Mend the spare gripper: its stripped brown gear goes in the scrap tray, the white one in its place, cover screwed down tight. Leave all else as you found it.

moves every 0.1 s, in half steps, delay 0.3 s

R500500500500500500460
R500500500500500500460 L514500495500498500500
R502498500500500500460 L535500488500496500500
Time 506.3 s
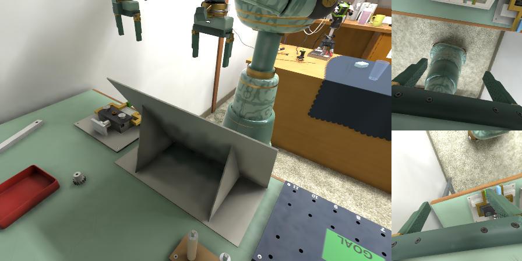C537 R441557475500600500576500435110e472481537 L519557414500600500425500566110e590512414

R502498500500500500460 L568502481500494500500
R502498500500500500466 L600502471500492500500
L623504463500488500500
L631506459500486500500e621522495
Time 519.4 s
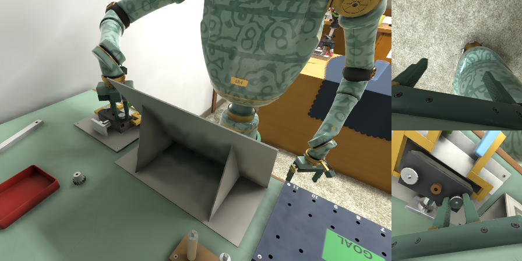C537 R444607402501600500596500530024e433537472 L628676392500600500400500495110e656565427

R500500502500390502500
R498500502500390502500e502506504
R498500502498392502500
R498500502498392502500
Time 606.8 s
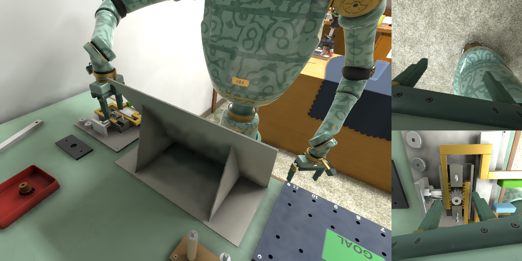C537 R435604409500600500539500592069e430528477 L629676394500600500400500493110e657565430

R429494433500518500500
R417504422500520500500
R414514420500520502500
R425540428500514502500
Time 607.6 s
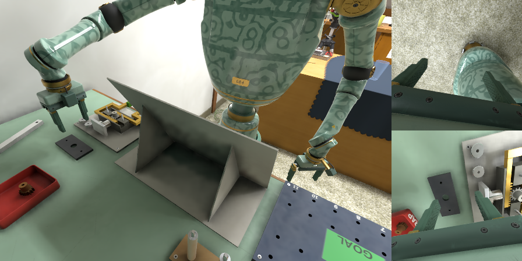C537 R409606384502600501557498582069e433536453 L629676394500600500400500493110e657565430

hold
R498502502
hold
hold
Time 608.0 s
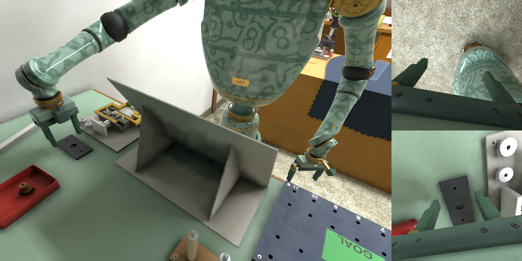C537 R404614380501600500557499582069e438540440 L629676394500600500400500493110e657565430

hold
R500508500
R500518500
R502522502
R502518502500502502500
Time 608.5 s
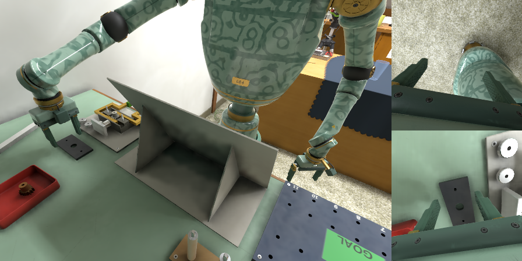C537 R404614380500600500557500582069e438540440 L629676394500600500400500493110e657565430

R500510500
R500504500500500500500
hold
hold
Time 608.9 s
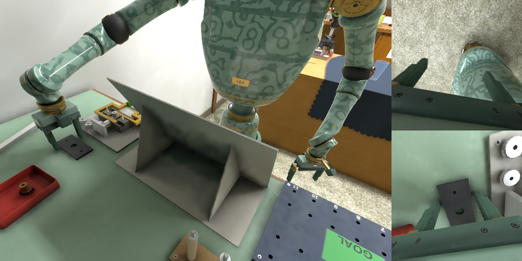C537 R404618380500600500558500582069e440542439 L629676394500600500400500493110e657565430

R500498500500500500460
R500498500500500500460
R500500500500500500460
R500500500500500500490
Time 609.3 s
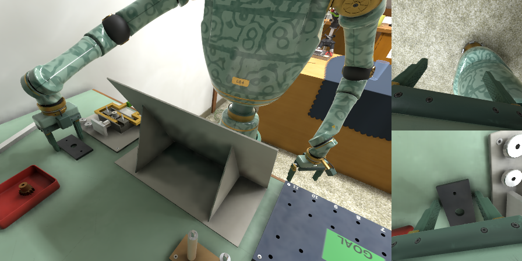C537 R404619380500600500558500582069e440542438 L629676394500600500400500493110e657565430

R500496500500500500490
R500480500500500500490
R500460502
R502438502
R504422504
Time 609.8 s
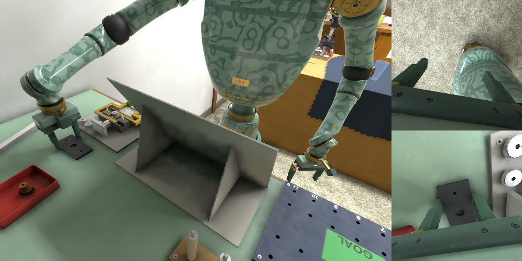C537 R404619380500600500558500582057e440542438 L629676394500600500400500493110e657565430

R513426515
R524442530
R537466547
R548486562
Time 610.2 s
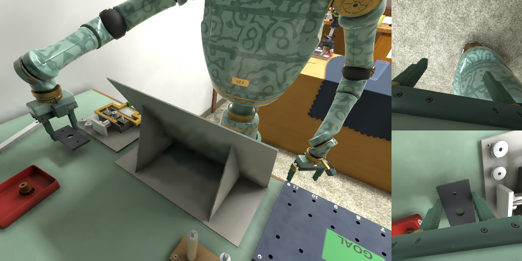C537 R404607380499600500558500582057e436538444 L629676394500600500400500493110e657565430

R559498576500500498500
R566500585
R564500583
R557500572
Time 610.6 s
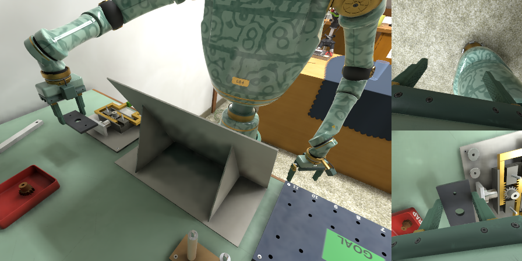C537 R412599390499600500558501582057e431534458 L629676394500600500400500493110e657565430

R542502553
R529504536
R520508524
R513510517
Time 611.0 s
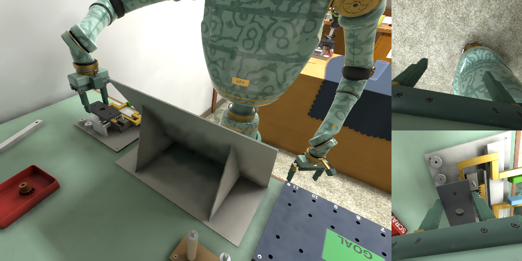C537 R426598408499600500558501582057e430525478 L629676394500600500400500493110e657565430

R507506511
hold
R500500500
hold
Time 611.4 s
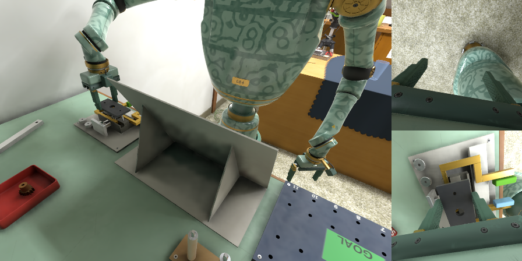C537 R430600412500600500558500582057e430524481 L629676394500600500400500493110e657565430

hold
R500504500
R500508500
R500510500
R500510500
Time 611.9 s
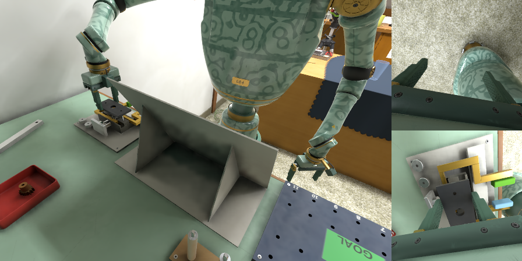C537 R430600413500600500558500582057e430524481 L629676394500600500400500493110e657565430

R502510500
R502512500
R500512500
R500510500
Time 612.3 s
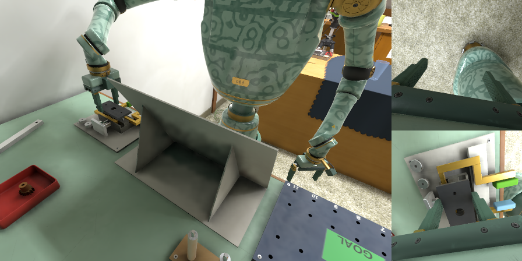C537 R430603413500600500558500582057e430525481 L629676394500600500400500493110e657565430

R500510500
R500510500
R500510500
R500510500
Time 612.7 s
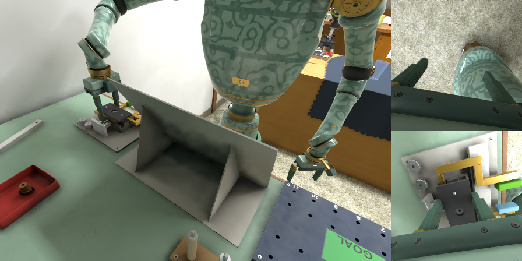C537 R430605413500600500558500582057e431526480 L629676394500600500400500493110e657565430

R500510500
R500510500
hold
R502506500498500500500
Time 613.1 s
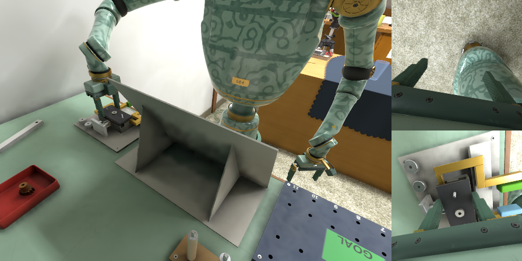C537 R430608412500600500558500582057e431528480 L629676394500600500400500493110e657565430

hold
R500500500500500500500
hold
hold
hold
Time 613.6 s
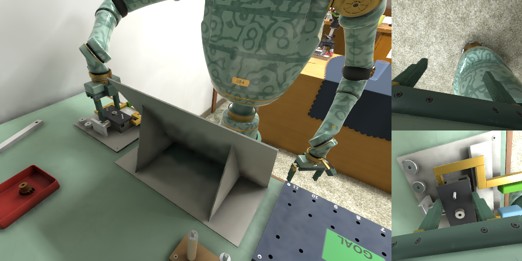C537 R430608412500600501558500582057e431528480 L630676394500600500400500493110e657565430

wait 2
R502498500498500500510
R502496500498500500508
R500482500
R496466500
R486460499
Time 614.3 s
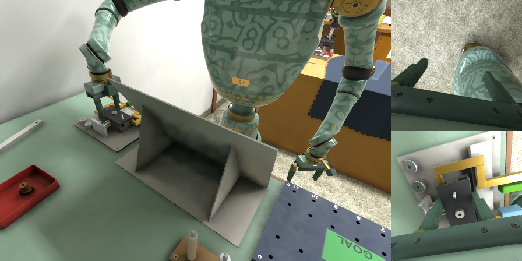C537 R430608412500600500558500582065e431528480 L629676394500600500400500493110e657565430

R470464496
R446478492
R429494489
R421502486
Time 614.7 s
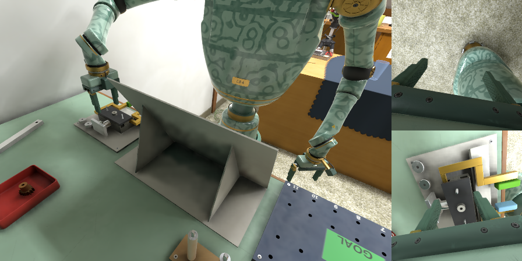C537 R428602412500600500558501582065e430525481 L630676394500600500400500493110e657565430

R423510486
R439528490
R458548493
R476552496
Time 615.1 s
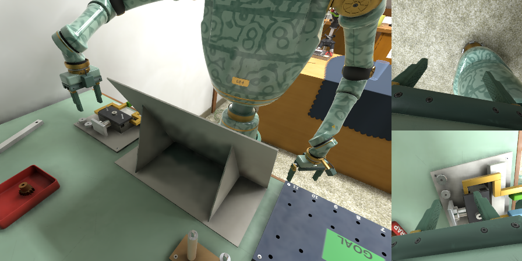C537 R413600410500600500558500582065e430526478 L629676394500600500400500493110e657565430

R486544499
R496526500
hold
hold
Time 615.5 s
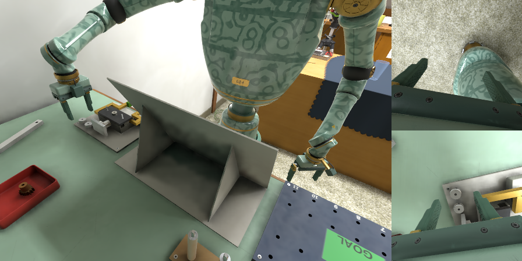C537 R404611408501600500558500582065e431533471 L629676394500600500400500493110e657565430

hold
R500510500500500500470
R500520500
R500524500
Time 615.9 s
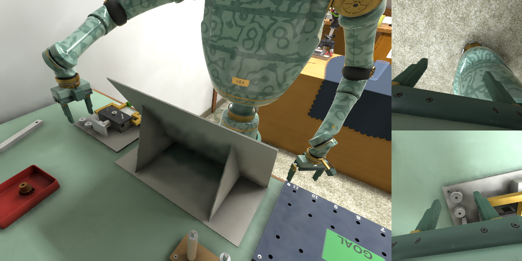C537 R404612408500600500558500582065e432534471 L629676394500600500400500493110e657565430

R498520500
R500512500
hold
hold
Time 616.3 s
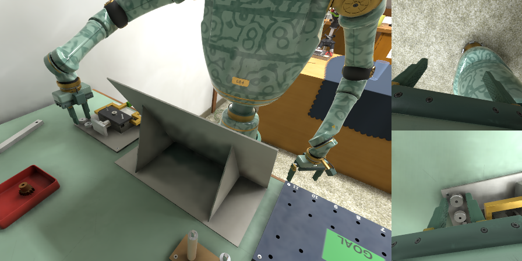C537 R404616408500600500558500582035e432535470 L629676394500600500400500493110e657565430

hold
R500500500500500500465
hold
hold
hold
